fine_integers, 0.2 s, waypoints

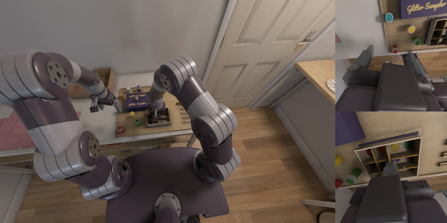R 399 -1 51, 2 0 -100, -2 -100 0, 1. L 408 250 179, 1 1 -100, -30 -95 -1, 94. Base. Camera 10 -8 745, 51 -7 -86, -13 -99 0
39921,-71,5112,-31409,295,-383,104,40775,24963,17871,-30976,4814,-84,9400,0,0,0

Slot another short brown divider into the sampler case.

40027,-93,3993,-31359,311,-127,0,40745,24969,17886,-30974,4814,-80,9400,2,4,1
